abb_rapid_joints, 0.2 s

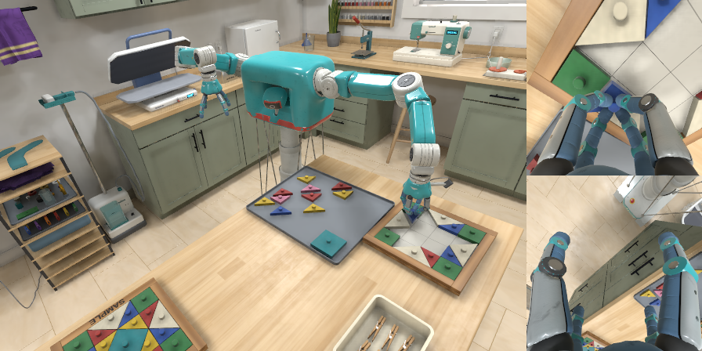R joints 106 35 -69 89 109 -98 -11, 417 -40 297, 0 0 -100, 0 100 0, 126, tips 0 -73 123, 72 0 123, 0 72 123, -72 0 123. L joints -2 99 -26 67 -70 68 53, 267 751 55, -1 1 -100, 14 99 1, 10, tips 0 12 122, 12 0 122, 0 -11 123, -11 0 123. Torso joints 515. Base. Camera 1126 976 766, -56 -61 -56, -69 72 -10
T_ROB_R: MoveAbsJ [105.5,34.8,-69.4,89.1,109.1,-97.8,-11.1], vmax, fine, tool0;
T_ROB_R: g_MoveTo 126.1;
T_ROB_R: Set_thumb [0.0,-72.6,123.2];
T_ROB_R: Set_index [72.4,0.0,123.3];
T_ROB_R: Set_middle [0.0,72.4,123.3];
T_ROB_R: Set_ring [-72.4,0.0,123.3];
T_ROB_L: MoveAbsJ [-2.0,98.7,-25.9,67.2,-70.5,68.2,53.3], vmax, fine, tool0;
T_ROB_L: g_MoveTo 9.7;
T_ROB_L: Set_thumb [0.0,11.9,122.4];
T_ROB_L: Set_index [12.0,0.0,122.2];
T_ROB_L: Set_middle [0.0,-11.2,122.6];
T_ROB_L: Set_ring [-11.0,0.0,122.6];
Set_torso [515.4];
Set_base [0.0,0.0,0.0];

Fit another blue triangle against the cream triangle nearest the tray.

T_ROB_L: MoveAbsJ [-2.2,98.2,-25.6,66.8,-69.8,68.1,51.6], vmax, fine, tool0;
T_ROB_L: g_MoveTo 0.0;
T_ROB_L: Set_thumb [0.0,3.2,117.9];
T_ROB_L: Set_index [-0.1,0.0,115.9];
T_ROB_L: Set_middle [0.0,-0.2,117.2];
T_ROB_L: Set_ring [2.0,1.0,115.6];
